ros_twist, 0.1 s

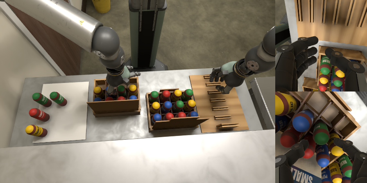R 470 -185 139, -2 2 -100, -70 72 3, 49, tips 0 -34 145, 23 99 132, 0 33 147, -23 97 133. L 500 230 171, -16 0 -99, 99 -2 -16, 15, tips 0 17 145, 23 -15 146, 0 -15 146, -23 -15 146. Base. Camera 767 -141 769, -39 4 -92, 8 100 1

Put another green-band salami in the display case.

right_twist: {linear: {x: 0.002, y: 0.002, z: 0.037}, angular: {x: 0.00, y: 0.00, z: 0.00}}
right_gripper: {position: 0.050}
right_thumb: {thumb_x: 0.000, thumb_y: 0.000, thumb_z: 0.000}
right_index: {index_x: 0.000, index_y: 0.000, index_z: 0.000}
right_middle: {middle_x: 0.000, middle_y: 0.000, middle_z: 0.000}
right_ring: {ring_x: 0.000, ring_y: 0.000, ring_z: 0.000}
left_twist: {linear: {x: 0.000, y: 0.000, z: 0.000}, angular: {x: 0.00, y: 0.00, z: 0.00}}
left_gripper: {position: 0.015}
left_thumb: {thumb_x: 0.000, thumb_y: 0.000, thumb_z: 0.000}
left_index: {index_x: 0.000, index_y: 0.000, index_z: 0.000}
left_middle: {middle_x: 0.000, middle_y: 0.000, middle_z: 0.000}
left_ring: {ring_x: 0.000, ring_y: 0.000, ring_z: 0.000}
cmd_vel: {linear: {x: 0.000, y: 0.000}, angular: {z: 0.00}}
